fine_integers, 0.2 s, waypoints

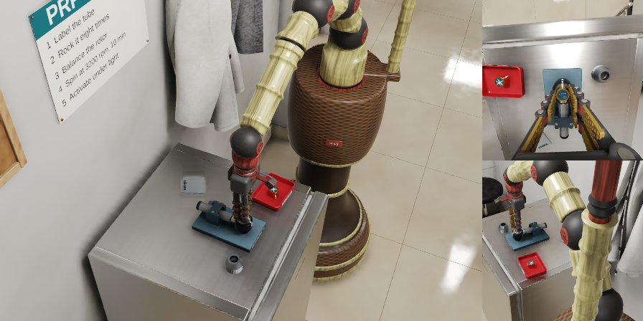R 686 -282 108, 0 0 -100, 95 -32 0, 28. Base. Camera 1718 -182 1336, -71 -8 -70, -12 99 2
68629,-28208,10827,-25540,-18269,78,2780,0,0,0

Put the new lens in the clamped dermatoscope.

68662,-28120,10820,-25529,-18257,63,4798,1,7,0
